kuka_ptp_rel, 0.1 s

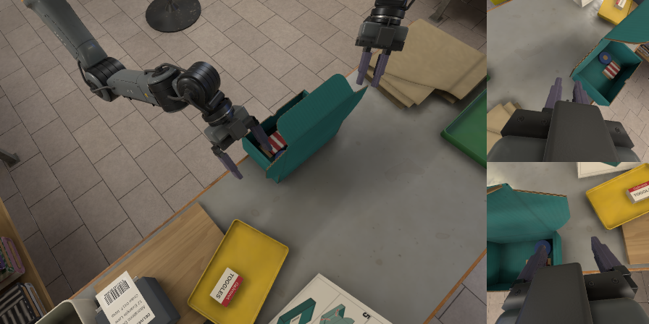R joints 36 1 -17 86 -16 -79 29, 707 -115 114, 66 5 -75, 7 -100 -1, 88. L joints 75 19 -17 25 -78 -27 20, 753 219 154, 40 -58 -71, -81 -59 3, 24. Torso joints 273. Base. Camera 929 -281 722, -35 22 -91, 65 76 -6

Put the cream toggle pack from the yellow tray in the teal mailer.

R: PTP_REL {A1 -0.43, A2 -0.05, A3 4.44, A4 -0.43, A5 -2.82, A6 1.82, A7 -2.69}
L: PTP_REL {A1 -0.09, A2 -0.02, A3 0.03, A4 0.16, A5 -0.01, A6 -0.01, A7 0.10}
